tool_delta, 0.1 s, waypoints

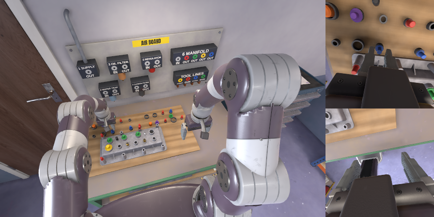R 142 601 361, 0 100 0, 97 0 23, 94. L -314 790 515, -1 100 6, 98 0 19, 25. Base. Camera 852, 0 76 65, 100 0 0

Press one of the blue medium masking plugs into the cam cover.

R500500500500500500500 L497500520 B500499500
